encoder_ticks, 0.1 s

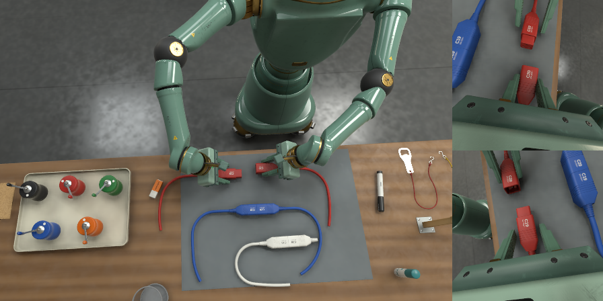R joints -61 134 46 65 -49 76 -116, 605 -319 21, 2 55 -83, 100 -2 1, 48. L joints 90 -11 -76 42 -105 74 -67, 593 -183 22, -2 -61 -79, -100 3 0, 33. Torso joints 226. Camera 865 -329 1020, -32 2 -95, 6 100 0
1357,3573,2573,2788,1487,2916,725,48,3075,1920,1178,2528,851,2894,1285,33,226

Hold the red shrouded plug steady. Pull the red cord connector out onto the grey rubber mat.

1358,3573,2572,2790,1486,2914,727,48,3076,1920,1178,2529,851,2895,1286,1,226
